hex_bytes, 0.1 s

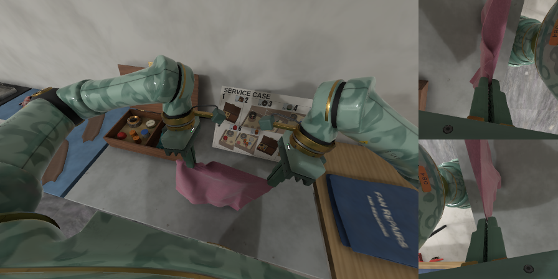R 159 340 142, -22 96 -18, 24 23 94, 2. L -49 342 194, 11 96 -25, -25 -21 -94, 3. Base. Head 14 52. Camera 610, 0 78 62, 100 0 0

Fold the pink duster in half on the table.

7E39098908247F77EDFFF7E66F488C7D780A7FAF40800800800800800
